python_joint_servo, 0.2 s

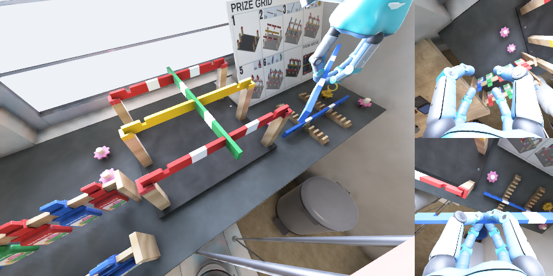R joints 77 83 -99 132 -100 63 -14, 317 -330 958, -2 1 -100, -19 -98 0, 8, tips 0 -11 122, 11 0 122, 0 11 123, -11 0 123. L joints 61 70 -61 121 -95 88 0, 386 284 1016, 0 0 -100, 45 -89 -1, 49, tips 0 31 123, 31 0 123, 0 -31 123, -31 0 123. Torso joints 534. Base. Head -20 54. Camera 145 -25 1119, 55 -20 -81, -34 -94 0
right.servo_j([1.341, 1.451, -1.720, 2.300, -1.748, 1.092, -0.238])
right.gripper.move(0.008)
right.move_thumb(0.000, -0.011, 0.122)
right.move_index(0.011, 0.000, 0.122)
right.move_middle(0.000, 0.011, 0.123)
right.move_ring(-0.011, 0.000, 0.123)
left.servo_j([1.070, 1.215, -1.071, 2.107, -1.654, 1.531, -0.002])
left.gripper.move(0.049)
left.move_thumb(0.000, 0.031, 0.123)
left.move_index(0.031, 0.000, 0.123)
left.move_middle(0.000, -0.031, 0.123)
left.move_ring(-0.031, 0.000, 0.123)
torso.move(0.534)
base.move(0.000, 0.000, 0.000)
head.move(-0.350, 0.941)

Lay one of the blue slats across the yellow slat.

right.servo_j([1.382, 1.272, -1.696, 2.303, -1.759, 1.133, -0.248])
right.gripper.move(0.000)
right.move_thumb(0.000, 0.005, 0.111)
right.move_index(-0.015, 0.000, 0.103)
right.move_middle(0.000, -0.016, 0.103)
right.move_ring(0.016, 0.000, 0.103)
left.gripper.move(0.048)
left.move_thumb(0.000, 0.030, 0.123)
